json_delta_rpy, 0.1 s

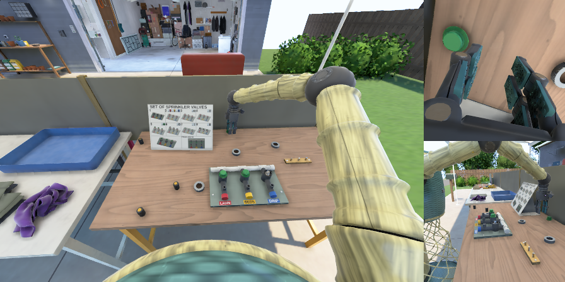R 935 -142 80, -1 0 -100, -99 -14 1, 45. Base. Head 0 41. Camera 134 -1 666, 76 -1 -65, -1 -100 0

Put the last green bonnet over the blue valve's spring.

{"arm": {"position": {"x": 16.4, "y": 1.5, "z": -4.5}, "rotation": {"roll": 0.1, "pitch": -0.2, "yaw": -1.3}}}
